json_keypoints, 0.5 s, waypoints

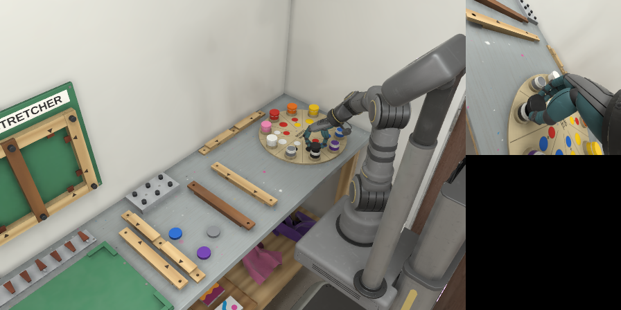R 350 -166 66, 0 0 -100, 91 42 0, 33, tips 13 15 105, 19 61 105, 3 60 105. Base. Camera -224 878 1019, 52 -55 -65, -74 -68 -1
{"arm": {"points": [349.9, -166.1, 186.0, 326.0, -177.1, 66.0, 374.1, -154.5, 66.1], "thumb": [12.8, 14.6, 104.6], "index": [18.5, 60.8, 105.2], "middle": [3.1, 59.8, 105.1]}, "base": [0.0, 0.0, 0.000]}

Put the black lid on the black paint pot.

{"arm": {"points": [348.5, -168.7, 177.7, 331.2, -176.4, 57.6, 366.1, -160.4, 57.7], "thumb": [13.2, 31.5, 100.6], "index": [17.9, 51.9, 103.1], "middle": [3.5, 52.0, 102.4]}, "base": [-0.1, -0.1, 0.000]}
